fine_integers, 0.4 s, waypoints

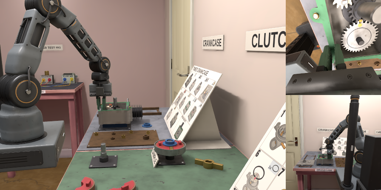R 341 239 93, 0 0 -100, 99 -14 0, 11. Base. Camera 315 -974 354, 17 97 -17, 98 -18 -2
34100,23936,9323,23672,20646,-110,1086,0,0,0

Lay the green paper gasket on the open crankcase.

34100,23946,9318,23672,20644,-97,2586,11,0,1
